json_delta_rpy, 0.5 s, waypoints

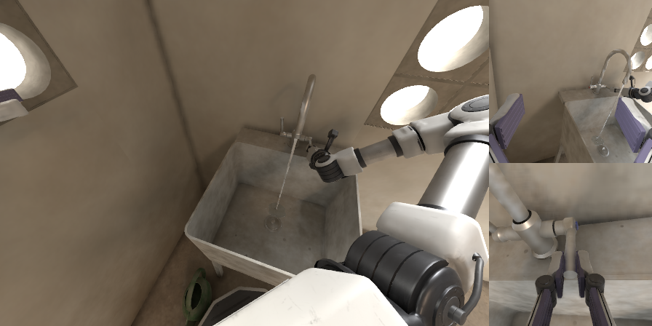R 492 -527 928, 75 -48 -46, -62 -76 -22, 13. L 585 202 1280, 38 -92 -7, -91 -38 15, 96. Camera 124 -34 1458, 59 -29 -75, -44 -90 0

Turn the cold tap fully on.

{"right": {"position": {"x": -0.7, "y": 2.4, "z": -15.8}, "rotation": {"roll": 1.3, "pitch": 0.5, "yaw": 1.7}, "grip": 0.00}, "left": {"position": {"x": 0.0, "y": -0.5, "z": 0.2}}}
